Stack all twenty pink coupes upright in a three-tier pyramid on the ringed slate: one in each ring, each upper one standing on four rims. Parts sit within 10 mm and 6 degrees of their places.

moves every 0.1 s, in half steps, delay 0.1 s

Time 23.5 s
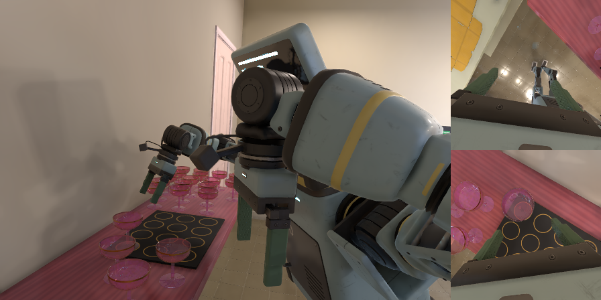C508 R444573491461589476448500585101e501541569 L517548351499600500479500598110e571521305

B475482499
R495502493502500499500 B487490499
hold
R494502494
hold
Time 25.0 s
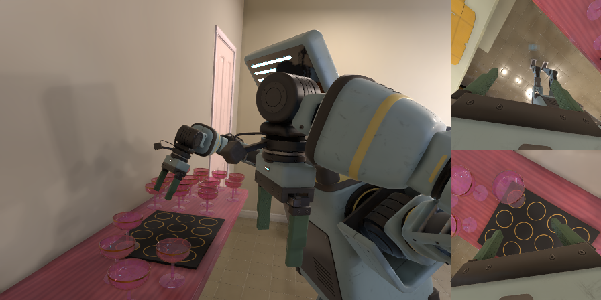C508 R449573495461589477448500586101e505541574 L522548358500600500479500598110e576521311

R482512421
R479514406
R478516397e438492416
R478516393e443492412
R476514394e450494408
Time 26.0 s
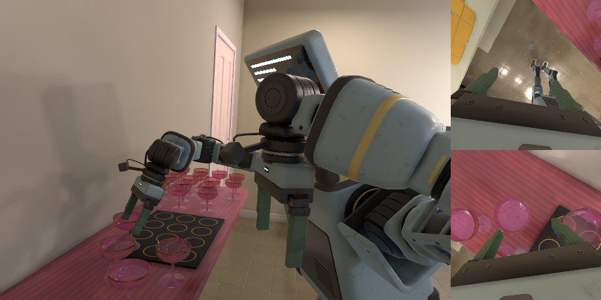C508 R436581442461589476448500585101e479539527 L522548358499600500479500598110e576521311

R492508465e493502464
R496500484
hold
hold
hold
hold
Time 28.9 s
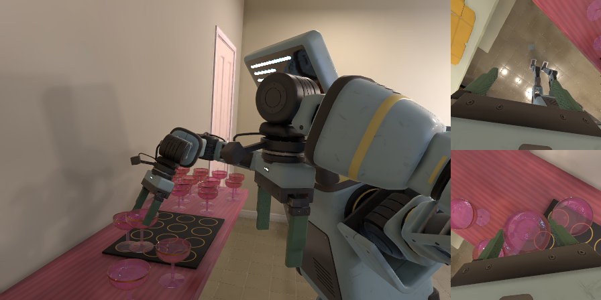C508 R446578457461589476447500585088e485538547 L522548358500600500479500598110e577521311

R525512557
R515510535
R505504515
hold
hold
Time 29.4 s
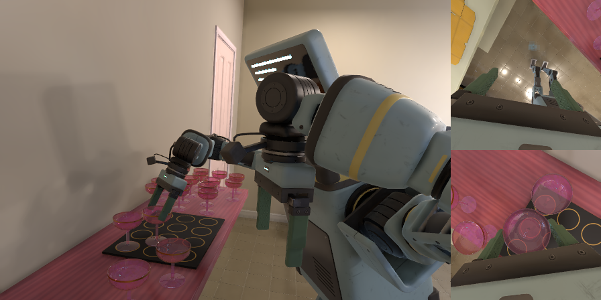C508 R450580468461589476447500585088e490540555 L522548358500600500479500598110e577521311

hold
hold
R498510501
R497522503
R495528504
R496526501
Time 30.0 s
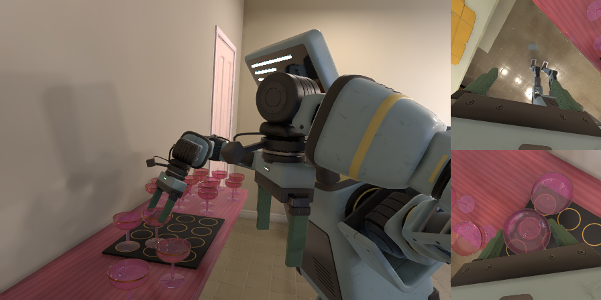C508 R450583469461589476447500585088e490542555 L522548358500600500479500598110e577521311

R498522501
R499518503
R500510500
R500506500
hold
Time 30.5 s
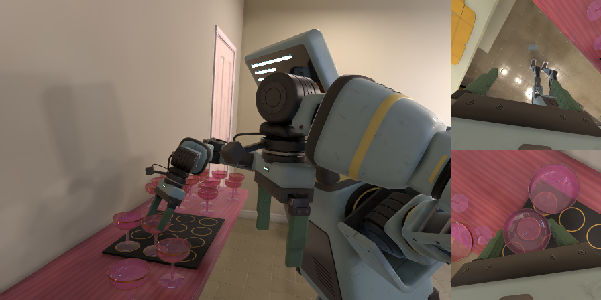C508 R449588469461589476447500585088e490544556 L522548358500600500479500598110e577521311

hold
R500500500
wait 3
R500500500500500500513
hold
hold
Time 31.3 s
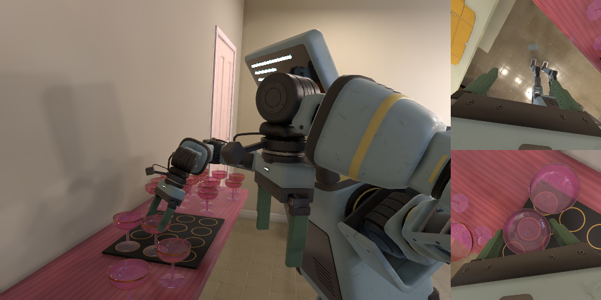C508 R449588469461589476447500585101e490544556 L522548358500600500479500598110e577521311

hold
R501498502
R505490502
R511478502
R521466499
R528462490
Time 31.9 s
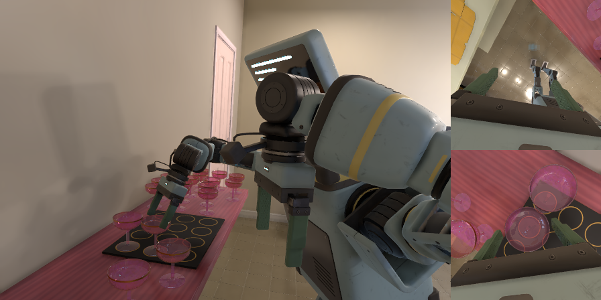C508 R452584469461589476447500585101e490542556 L522548358500600500479500598110e577521311

R535468473
R540478452
R546488432e472478440
R546496422e469480426
R544504416e469486415
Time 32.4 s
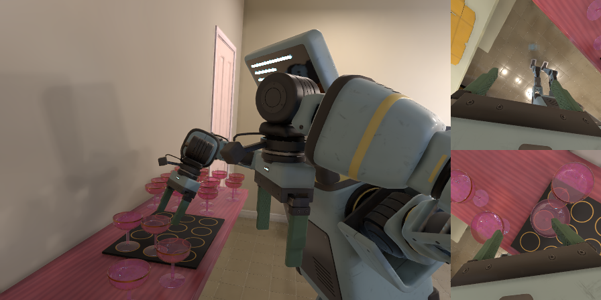C508 R463578455461589476447500585101e484537544 L522548358500600500479500598110e577521311

R541512419
R535514428
R527512439
R517508460
R510504480
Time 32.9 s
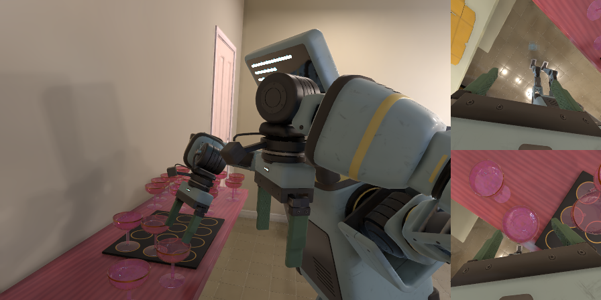C508 R472581436461589477447500585101e479536524 L522548358500600500479500598110e577521311

R504502492
R501500497
hold
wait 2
R494516496
R488530491
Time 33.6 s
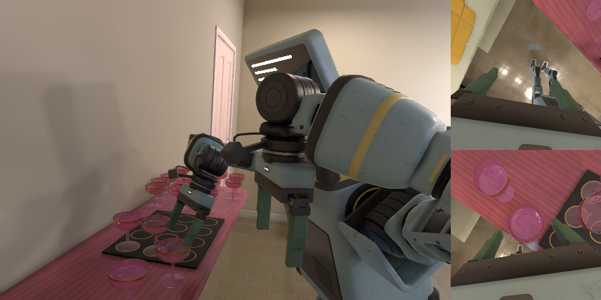C508 R472582435461589476447500585101e479537523 L522548358500600500479500598110e577521311

R486536490
R486532490e497512492
R491524493
R494514496500500500481
R497508497
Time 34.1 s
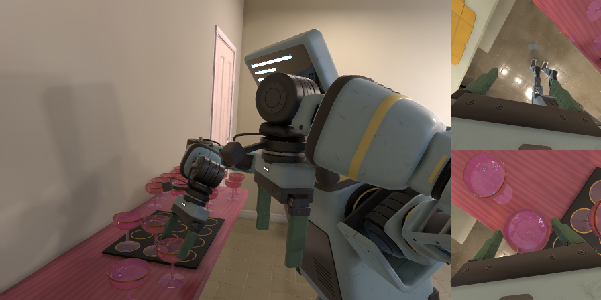C508 R469590433461589476447500585101e478541521 L522548358500600500479500598110e577521311

hold
R500504500
hold
R500504500500500500492
hold
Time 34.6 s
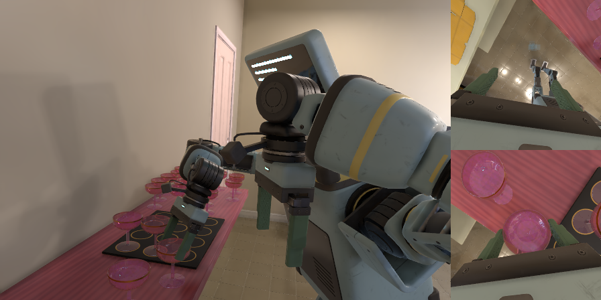C508 R468591433461589476447500585089e478541521 L522548358499600500479500598110e577521311

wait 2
R500492500
R499480504
R500460513
R505450526
R511456547
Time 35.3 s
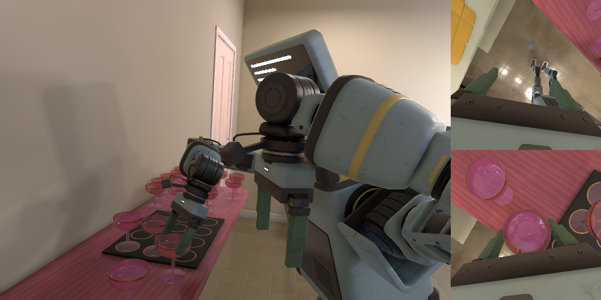C508 R469585435461589476447500585089e479538524 L522548358500600500479500598110e577521311

R514470563e515482565
R514486574e520490572
R512498574e522502573
R509510573e525512574
R508516569e528514571
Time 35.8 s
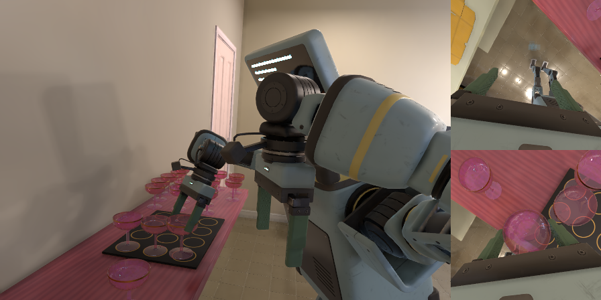C508 R472580453461589476447500585089e485537544 L522548358499600500479500598110e577521311

R506516553
R503508531
R500504513
hold
R500500500
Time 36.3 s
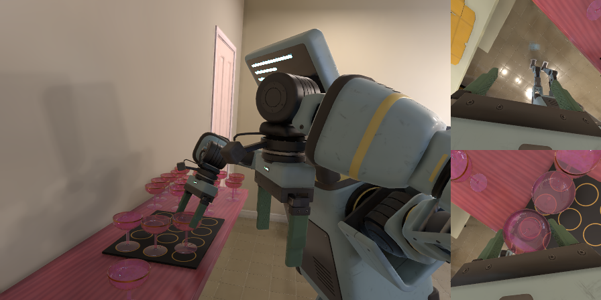C508 R473583463461589476447500585089e488539552 L522548358500600500479500598110e577521311

hold
hold
R496512501
R492524503
R493526505
R497520503
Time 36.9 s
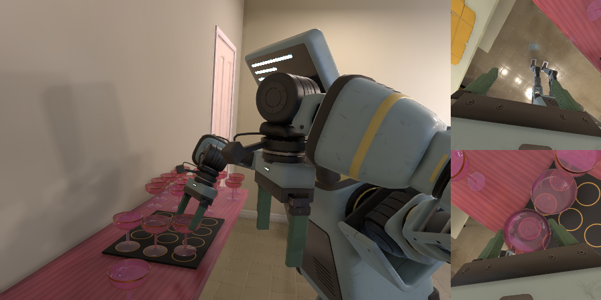C508 R472586463461589476447500585089e488541553 L522548358500600500479500598110e577521311

R500514500
R500508500
R500504500
hold
hold
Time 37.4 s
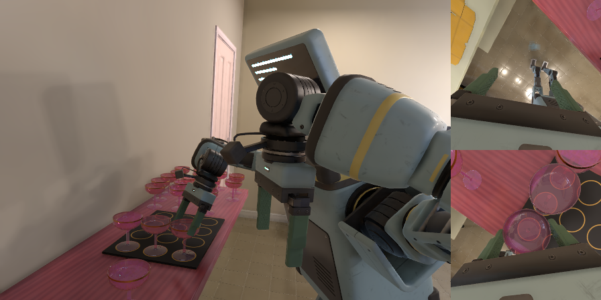C508 R472589464461589476447500585089e488542553 L522548358500600500479500598110e577521311

R500500500
hold
hold
hold
R500500500500500500512
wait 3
R500496500
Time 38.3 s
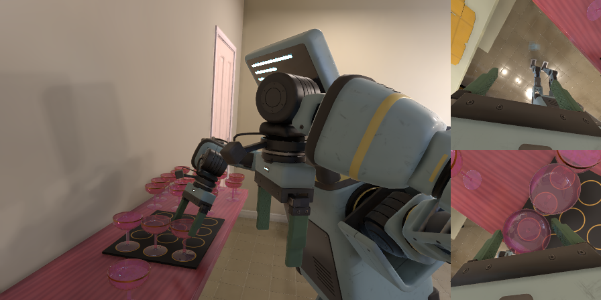C508 R472589464461589476447500585101e488543553 L522548358500600500479500598110e577521311

R504486501
R505474496
R498462484
R489458464
R477460436
